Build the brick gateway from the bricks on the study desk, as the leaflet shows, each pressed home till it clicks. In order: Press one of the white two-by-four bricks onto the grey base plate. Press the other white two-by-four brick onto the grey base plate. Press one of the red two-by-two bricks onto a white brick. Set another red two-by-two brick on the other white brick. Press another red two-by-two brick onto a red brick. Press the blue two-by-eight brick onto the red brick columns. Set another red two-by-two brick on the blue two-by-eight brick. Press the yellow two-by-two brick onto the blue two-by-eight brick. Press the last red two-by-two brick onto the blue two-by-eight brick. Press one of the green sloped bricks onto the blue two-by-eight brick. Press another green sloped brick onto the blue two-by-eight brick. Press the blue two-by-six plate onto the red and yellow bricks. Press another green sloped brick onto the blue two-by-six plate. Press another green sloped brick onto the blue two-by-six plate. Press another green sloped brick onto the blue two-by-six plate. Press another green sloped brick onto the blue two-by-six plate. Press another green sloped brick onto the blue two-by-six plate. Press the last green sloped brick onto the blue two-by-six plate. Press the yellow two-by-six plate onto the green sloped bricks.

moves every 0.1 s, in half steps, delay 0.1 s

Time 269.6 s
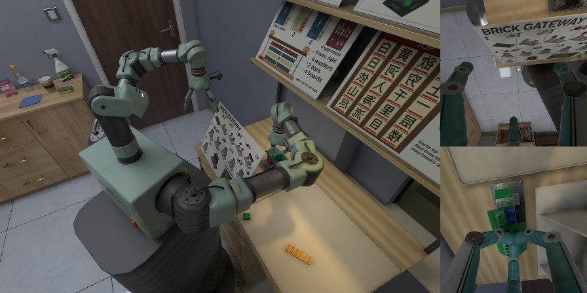C543 R547700441500600500403500524000t500493634i507504634m493504634e550642370 L466649481500600500575500434142t500582647i571459647m429459647e397601490

Rt500520482i475485472m525485472
Ri475485473
Rt500520483m524485473
hold
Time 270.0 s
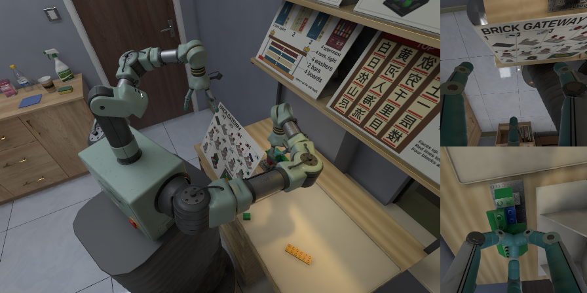C543 R547701441500600501403500524000t500495632i505504632m495504632e550643370 L465649481500600500575500434142t500582647i571459647m429459647e397601490

hold
R500500496t500517485i478486476m522487476
R498488493t500506493i489493489m511493489
R503482482498492499500t500492499i504502498m496502498
R512478464500480500500t500487502i510505501m490505501
R522488431500450500500t500489502
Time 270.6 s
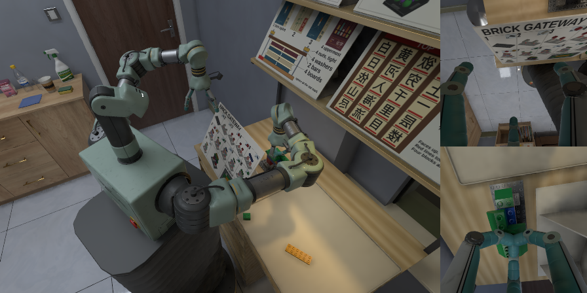C543 R547700441500600500403500523000t500493631i506503631m494503631e550642370 L466650481500600499575500434142t500582647i571459647m429459647e397601490

R533504403500422500500i507504502
R539516389500394500500
R542520386500380500500m499501500
R540520391500372500500
